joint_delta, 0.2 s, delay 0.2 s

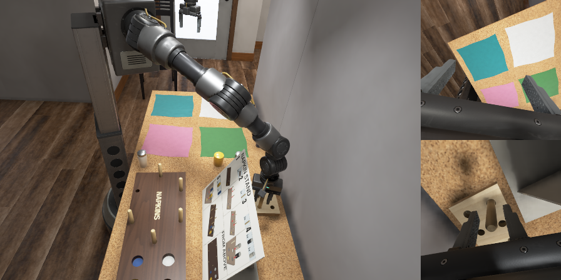R joints 66 61 -121 54 -39 17 40, 408 -673 74, 0 0 -100, -82 58 0, 40. L joints 128 43 -119 129 -72 20 -152, 420 290 447, 0 0 -100, 57 -82 0, 110. Torso joints 931. Base. Camera -81 -1175 934, 32 69 -65, 92 -37 6

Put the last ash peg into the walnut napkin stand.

R499499500498500501500460 B500500500
